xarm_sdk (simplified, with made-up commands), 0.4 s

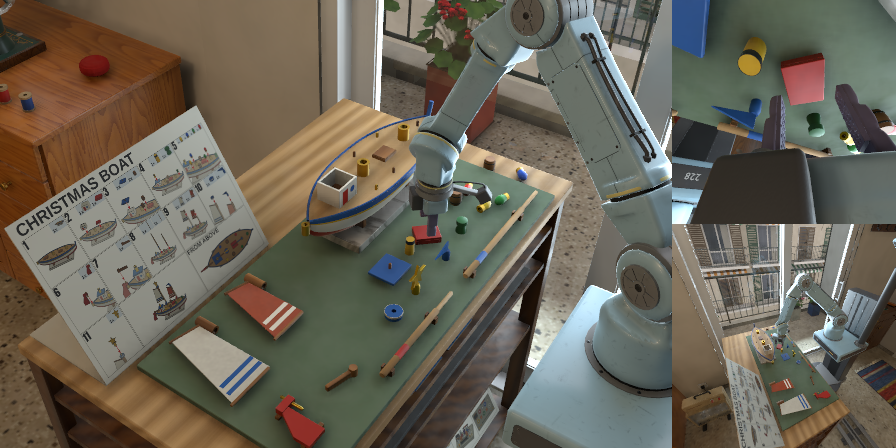R 494 -117 54, -1 0 -100, 68 -73 0, 48. Base. Camera -31 942 1054, 44 -62 -65, -82 -57 0
arm.set_servo_cartesian([494.0, -117.4, 54.1, -179.9, 0.4, 42.9])
arm.set_gripper_position(566)
base.move(0.0, 0.0, 0.0)

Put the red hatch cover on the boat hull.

arm.set_servo_cartesian([495.4, -118.1, 28.9, -180.0, -0.1, 42.9])
base.move(-0.1, 0.3, 0.0)
